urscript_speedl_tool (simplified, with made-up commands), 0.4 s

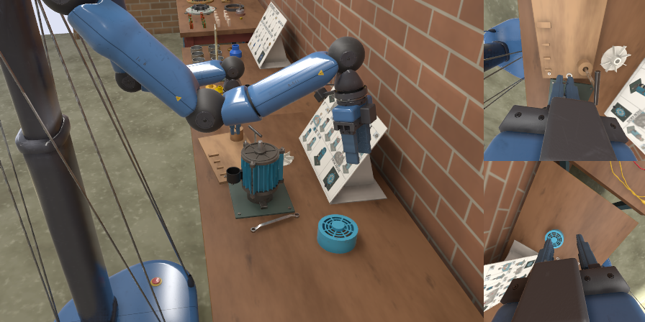R 252 540 848, 20 97 -17, -64 0 -77, 46. L -40 743 1330, 0 100 1, 99 0 14, 8. Base. Camera 906, -1 55 84, 100 2 0

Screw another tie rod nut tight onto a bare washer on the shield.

right: speedl(in_tool([0.000, 0.000, 0.000, 0.00, 0.00, 0.00]), a=5)
right: rq_move(129)
left: speedl(in_tool([-0.187, 0.023, -0.118, 0.01, 0.00, -1.50]), a=5)
left: rq_move(240)
set_base([0.000, 0.000, 0.000])
